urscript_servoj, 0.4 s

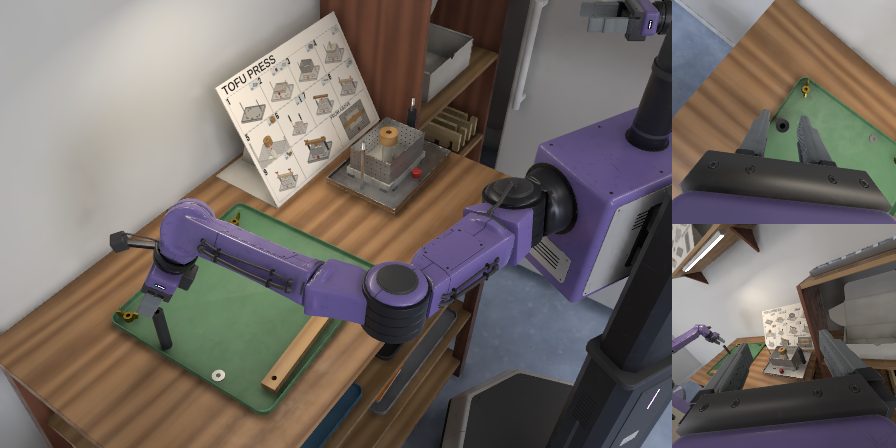R joints 146 112 62 142 115 44 -24, 404 -208 378, 60 80 -7, 78 -60 -18, 94. L joints 77 113 102 80 62 77 3, 313 805 142, 27 38 -89, 81 -58 0, 40. Torso joints 701. Base. Camera -496 879 1055, 63 -34 -70, -47 -88 0
servoj([2.5507, 1.9526, 1.0907, 2.4731, 2.0020, 0.7637, -0.4178]) # right
rq_move(0) # right
servoj([1.3423, 1.9645, 1.7762, 1.3988, 1.0802, 1.3480, 0.0562]) # left
rq_move(147) # left
set_torso([0.701])
set_base([0.000, 0.000, 0.0000])

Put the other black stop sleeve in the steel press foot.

servoj([2.5509, 1.9505, 1.0912, 2.4731, 2.0015, 0.7626, -0.4151]) # right
servoj([1.3207, 1.9598, 1.7126, 1.4025, 1.1264, 1.2494, 0.1106]) # left
set_base([0.000, 0.000, 0.0003])
